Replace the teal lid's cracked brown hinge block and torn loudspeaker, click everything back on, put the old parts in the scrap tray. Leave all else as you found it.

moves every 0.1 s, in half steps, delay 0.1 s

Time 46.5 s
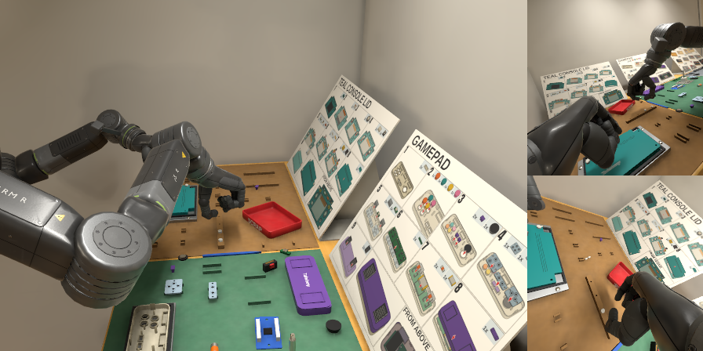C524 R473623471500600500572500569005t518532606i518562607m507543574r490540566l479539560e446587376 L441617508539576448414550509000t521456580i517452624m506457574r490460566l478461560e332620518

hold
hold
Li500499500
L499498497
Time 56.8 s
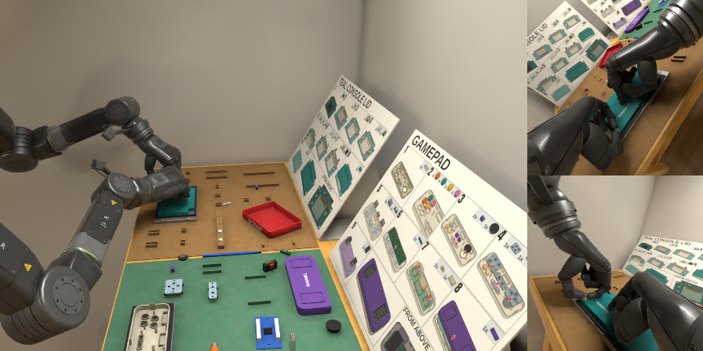C524 R441629511510576565571449548000t521544580i517548624m506543574r490540566l478538560e415616390 L433632525501600500404501527000t517465606i521446608m506456571r490460563l479461557e337608536

Ri500499499 Lm500500497r500500497
Ri500500499 Lm500500497r500500497l500500498
hold
Ri500501500 Lt502491495m500500497r500499497l500500498
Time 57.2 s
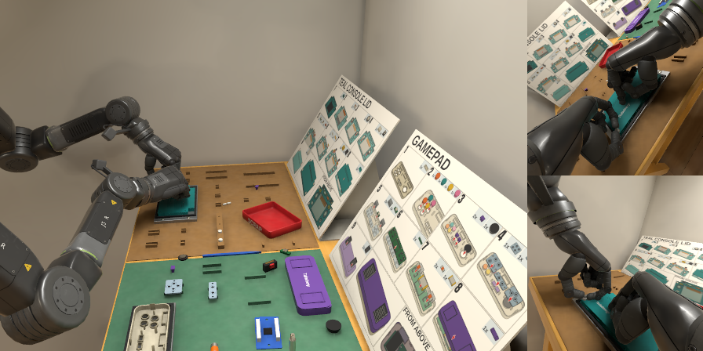C524 R441629511510576565571449548000t521544580i517548624m506543574r490540566l478538560e415616390 L433632525501600500404501527000t517465606i523446608m506456567r490460560l479460554e337608536

hold
Ri499502500
L501498498m500499498r499499499l500499499
Ri499503500
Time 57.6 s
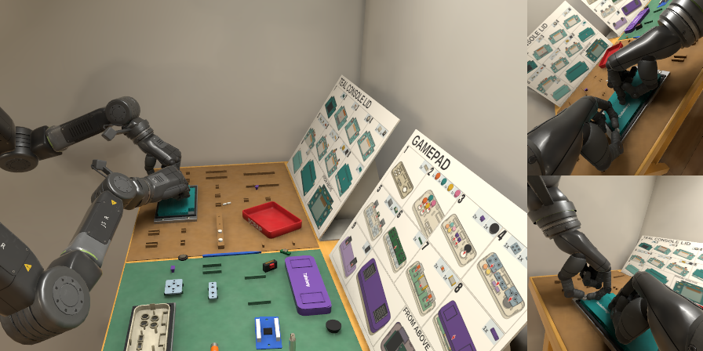C524 R441629511510576565571449548000t521544580i517548625m506543574r490540566l478538560e415616390 L433632525501600500404501527000t517465606i523446608m506456564r490459557l479460552e337608536

L502496497
Ri499504500 L501496496t503492496i498508495r500498499l500499499
L501494496t503493496i498507495
Ri499504501 Lt503492496i498508495
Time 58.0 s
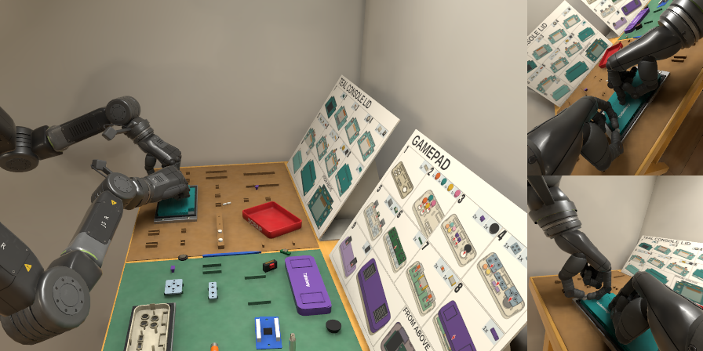C524 R441629511510576565571449548000t521544580i517548625m506543574r490540566l478538560e415616390 L433632525501600500404501527000t517465606i521446608m506455563r490458556l478459551e338608536

Ri499505501 Lt503491495
Lt502491496i501507496
Li502507495
R504510498i499505501 Li502508495
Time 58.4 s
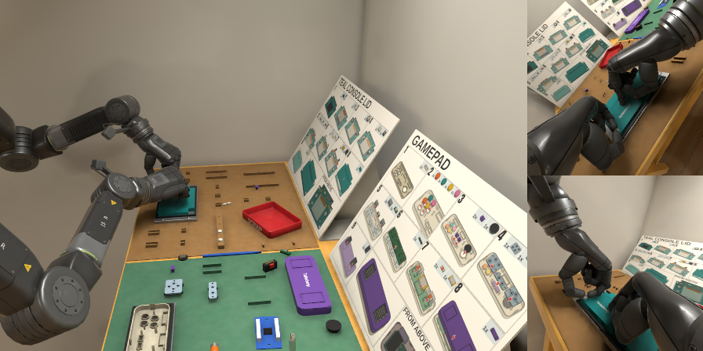C524 R440629511510576565571449548000t521544580i517549625m506543574r490540566l478538560e415616390 L433631525501600500404501527000t519465606i519446608m506455563r490457556l478458551e338608536

R504496498 L501498498t501492496i501507496
R502480494494500501500i499505501 L501494498t501493496
R492462476487496501500i499506501 L501490498t501494497i500506496
R477454451477492502500i500502500 L501486498t501495497i501504497
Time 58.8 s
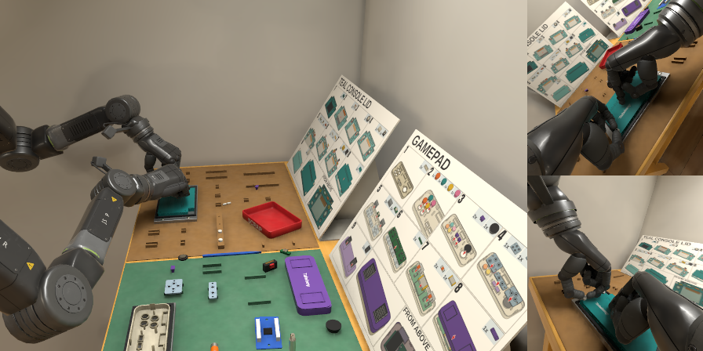C524 R441628511510577563572450549000t521544580i517550625m506543574r490540566l478538560e416615390 L433631525501600500404501527000t519465607i519446608m506455563r490457556l478458551e338608536

R461462428467490502500i500499500 L499484497
R453474416463488502500i500498500e548468465 L501482496
R449482408460488502500e543468464 L513482485t499498499i500503498m500500501r500500501l500500501
R450484406460488502500e539470471 L530484470m500500502r500501502l501501502
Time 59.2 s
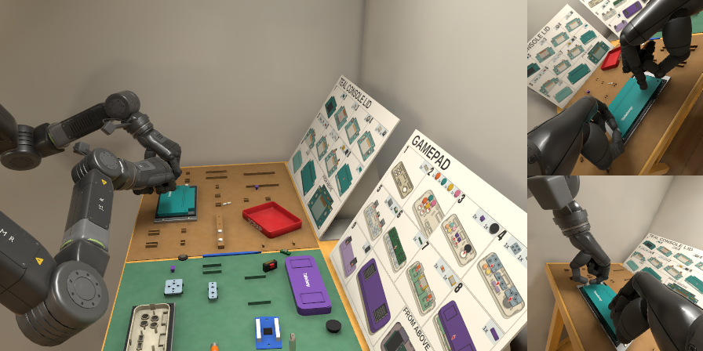C524 R433621496506589546568463563000t521544580i517548624m506543574r490540566l478538560e425610384 L433628525501600500404501527000t519465606i519446608m506455563r490457556l478458551e339607537

R450488406459488504500e532472478 L551488450m500501503r500501503l501501503
R451492407459488504500 L565492435m500501503r500501503
R454494411460488502500 L577494424m500500503
R455494419464488503500 L581498419502500501500
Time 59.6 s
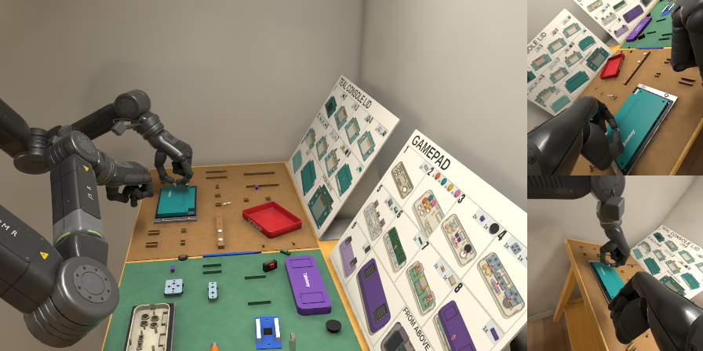C524 R425620480502597525564480574000t521544580i517547624m506543574r490540566l478538560e431605378 L442626517501600500404501527000t518465606i519446608m506456566r490458559l479459553e349609533

R464496432470490502500 L582500418
R469496446474492502500 L580502417l500500501
R480498462482496502500 L576506423500500500500t500497498i501503498
R485498476489496502500 L568510430t500496498i501504498m500500499r500500499l500500499
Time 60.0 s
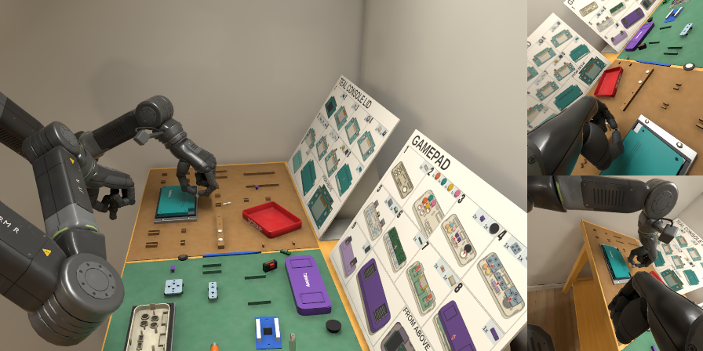C524 R417619465500600503559497581000t521544580i517547624m506543574r490540566l478538560e433603377 L460626499499600500404499527000t518465606i519446608m506456567r490458560l478459554e366609524

R492498487494498501500 L555512443m500500498r500500498
R496498495 L542514456m500500497l500499498e534492475
L524516475t500495498i501505497m500500497r500499498l500499498e516492494
L509516489m500499498e506494506
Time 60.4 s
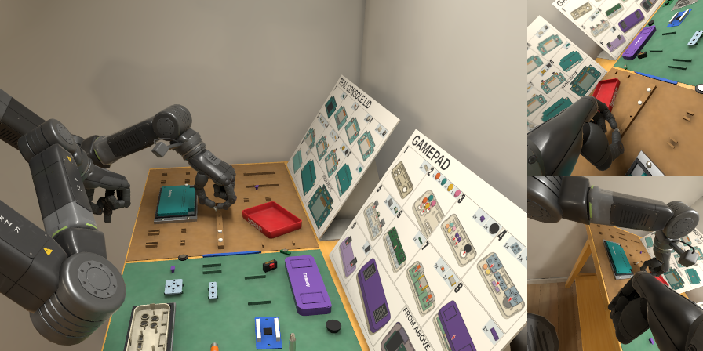C524 R416619462499600500558500581000t521544580i517547624m506543574r490540566l478538560e433603377 L470629489499600500404499528000t518465606i519446608m506456565r490458558l478459553e377607516

L499510497m500499498r500499498e497498508
hold
L498498499
hold
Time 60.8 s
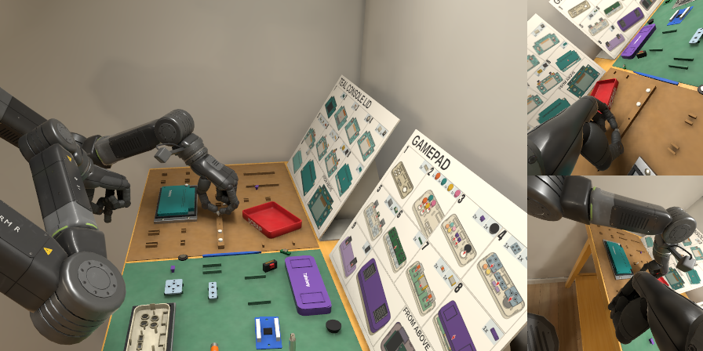C524 R416619462499600500558501581000t521544580i517547624m506543574r490540566l478538560e434603377 L471631488499600500404499527000t518465606i519446608m506455563r490457556l478458551e378606517

hold
hold
hold
L496498499
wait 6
L501498503
L501502506
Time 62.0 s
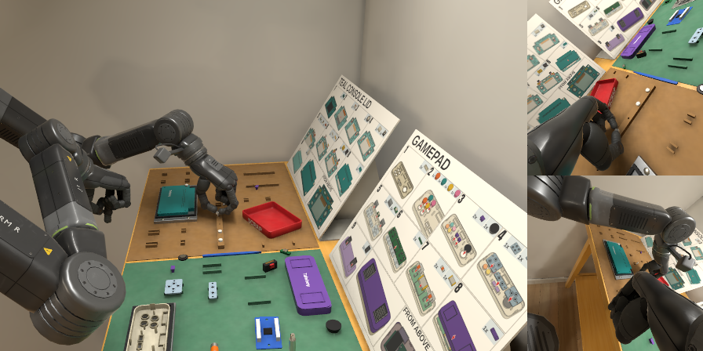C524 R416619462499600500558501581000t521544580i517547624m506543574r490540566l478538560e433603377 L471631488499600500404499527000t518465606i519446608m506455563r490457556l478458551e377607517

L501506506
L499508502
L498506499
hold
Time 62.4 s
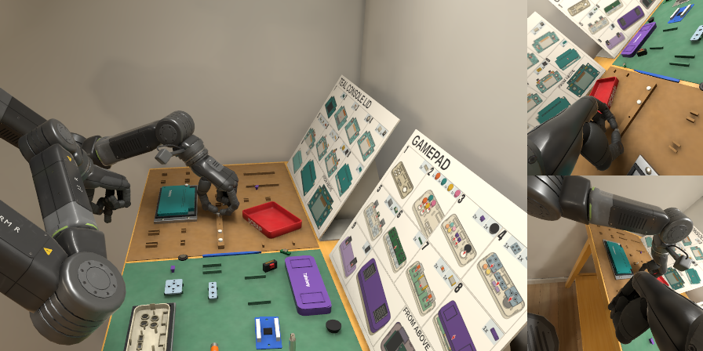C524 R416619462499600500558501581000t521544580i517547624m506543574r490540566l478538560e433603377 L471632489499600500404499527000t518465606i519446608m506455563r490457556l478458551e377607517

hold
Lt501496498i500504498m500500501
Lt501497499i500503499m500501502r500501502l501500501
Lm500501503r500501503l501501502
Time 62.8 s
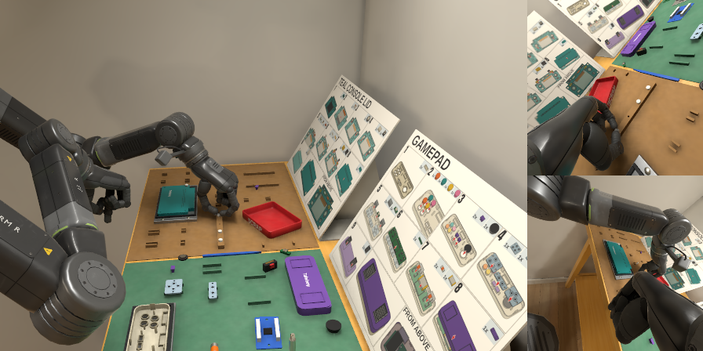C524 R416619462499600500558501581000t521544580i517547624m506543574r490540566l478538560e433603377 L471633489499600500404499527000t518465606i519446608m506455563r490457556l478458551e377607517

L498500499m500501504l501501503
Lt500499499i500502499m500500501r499500500l500500501
Lt499500500i500500499m500500498r500500498l500500499
Lt500501500i500499500m500500498
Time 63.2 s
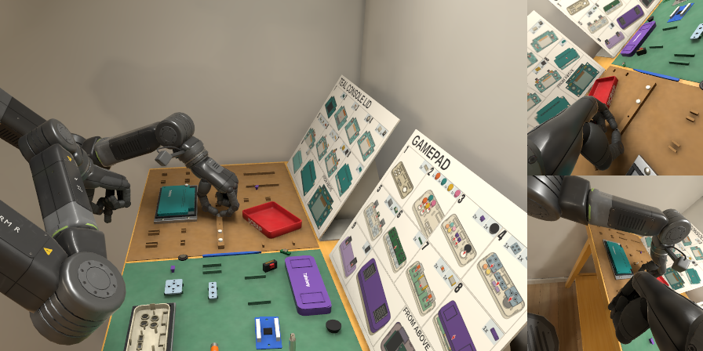C524 R416619462499600500558501581000t521544580i517547624m506543574r490540566l478538560e433603377 L471633489499600500404499527000t518465607i519446609m506456566r490458559l479459554e377607517

Lt500502500i500498500m500500498r500499498l500500499
Lt500503500i499496500m500499500r500499500
Lt500505501i499493500m500500504r500501502l500501503
Lt500502500m500501507r500502506l500501503
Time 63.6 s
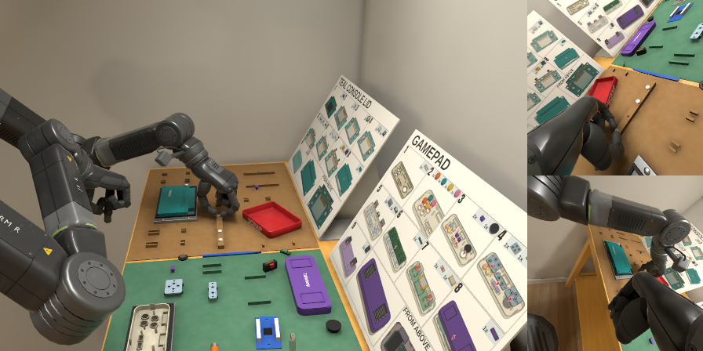C524 R416619462499600500558501581000t521544580i517547624m506543574r490540566l478538560e433603377 L471634489499600500404499527002t518466606i519444608m506456564r490457557l478459552e377607517

Lm500501507
Lm500500505l500500502
Lm500500503r500500502
Li500500499m500500502r500500502l501500502
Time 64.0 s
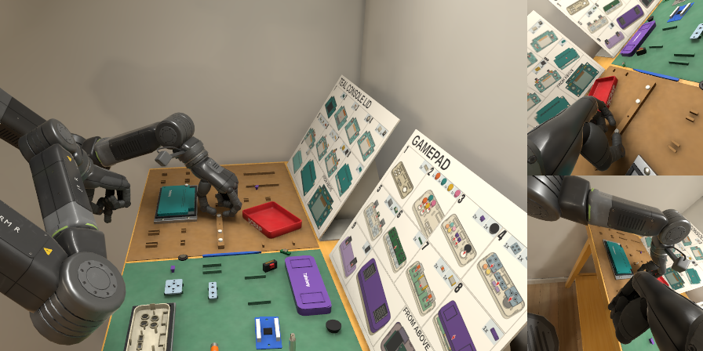C524 R416619462499600500558501581000t521544580i517547624m506543574r490540566l478538560e433603377 L471634489499600500404499527006t518468607i518438608m506457571r490459562l478460555e377607517

Lm500500502r500500502
Lr500500502l500500502
Lr500500502l500500502
hold
R499498502 L497496501t500501500i500499500
R506498513506502499500 L497484501l501501501
R515498527513504499500 L495470504
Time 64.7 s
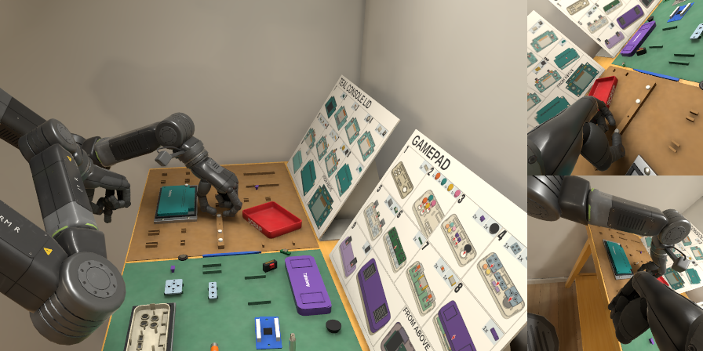C524 R416619463499600500558501581000t521544580i517547624m506543574r490540566l478538560e433603378 L471633489499600500404499527007t518468606i518438608m507457574r490459566l478460559e377607517

R527500549523506498500 L483460525
R536502568530508498500e491508503 L467462550
R545502583536512497500e487512508 L451470576
R550504591540512498500e482518512 L443478589
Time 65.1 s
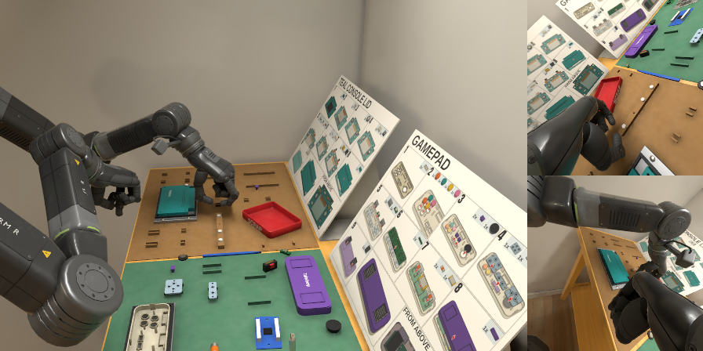C524 R420619470500600510560492579000t521544580i517547624m506543574r490540566l478538560e432604378 L469628492500600500404500527008t518469606i518437608m507456574r490459566l479461560e375606521

R550506594543512497500e474524517 L439486594
R549508596544512496500e470526523 L440490592
R550510594543514497500 L443496585
R548514590543512497500 L449500576
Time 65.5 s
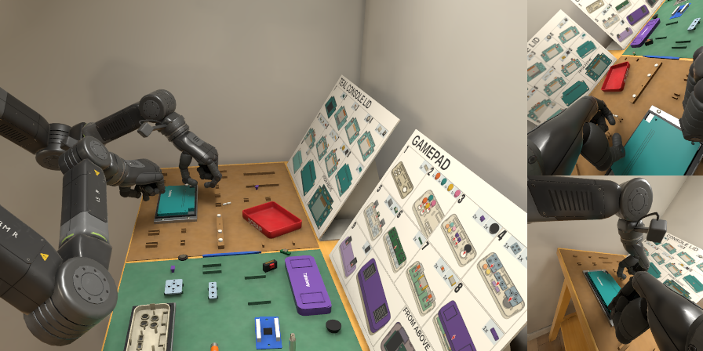C524 R431620491503593538567470568000t521544580i517547624m506543574r490540566l478538560e428608382 L457624511500600500404500527008t518469606i518437608m506456574r490459566l479461560e364605532

R542520577537512498500 L459502561
R534522564533510498500 L468504548500500500500
R521528541523506498500 L481508528
R511530519514504497500 L489510512
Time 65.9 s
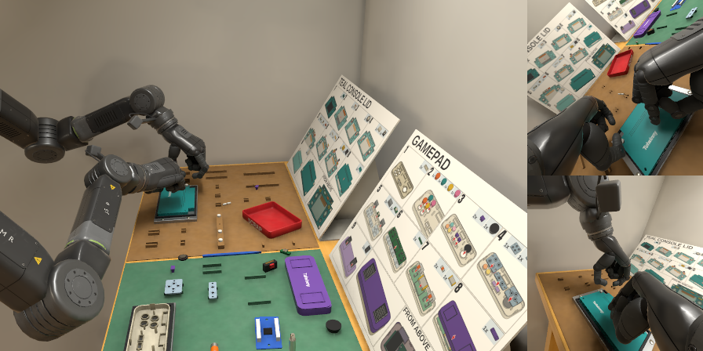C524 R439624508508581558571454554000t521544580i517547624m506543574r490540566l478538560e420613389 L448625525500600500404500528008t518469606i518437608m506456574r490459566l479461560e354603538

R505526503 L496508502
R501520498
R499516497e497502498
R498514499502500501500
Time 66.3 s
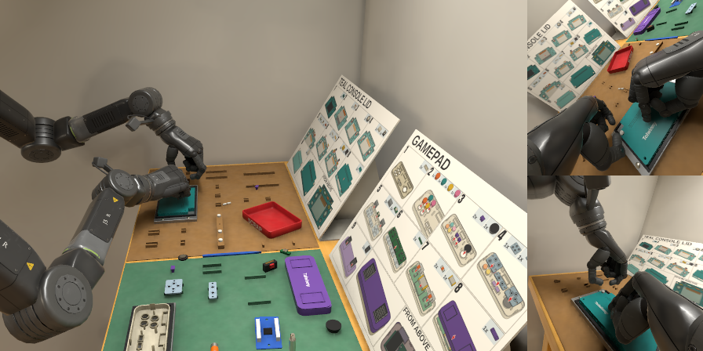C524 R441629511510577563571450550000t521544580i517547624m506543574r490540566l478538560e416616390 L447627527500600500404500528008t518469606i518437608m506456574r490459566l479461560e352603539

hold
R501514498
R501514498i500501500
hold
Ri500502501
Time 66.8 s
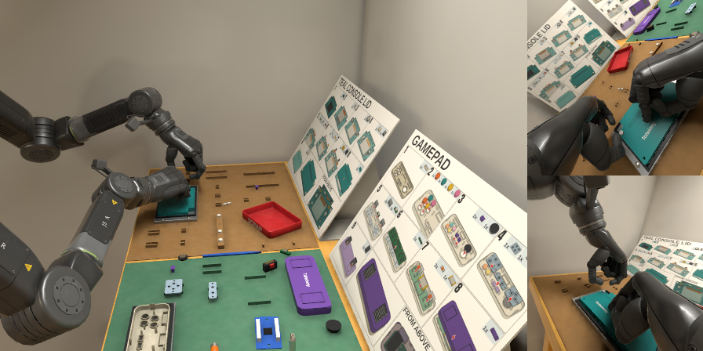C524 R441629511510576564571449549000t521544580i517548624m506543574r490540566l478538560e416616390 L447627527500600500404500527008t518469606i518437608m506456574r490459566l479461560e351603539

hold
Ri499503501
Ri499501500 L504498498
hold
L504500498
hold
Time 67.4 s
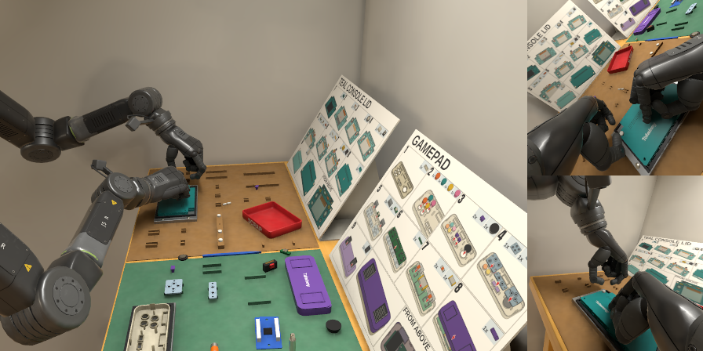C524 R441629511510576564571449549000t521544580i517548625m506543574r490540566l478538560e416616389 L447627526500600500404500527008t518469606i518437608m506456574r490459566l479461560e352603539

Ri499502501
hold
Ri500501500
hold
Ri500499499
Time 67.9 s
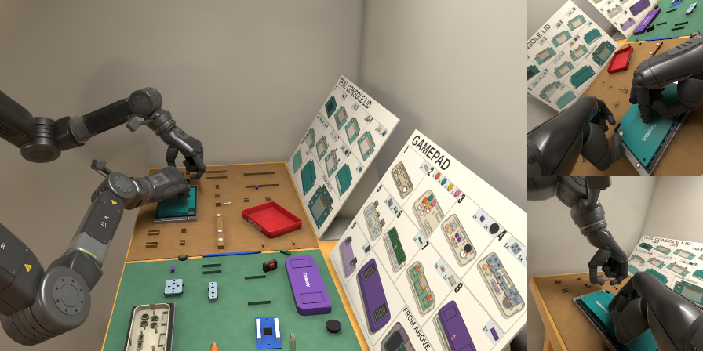C524 R441629511510576565571449549000t521544580i517550625m506543574r490540566l478538560e416616390 L447627526500600500404500527008t518469606i518437608m506456574r490459566l479461560e352603539

hold
Ri500498500
hold
Ri500497500
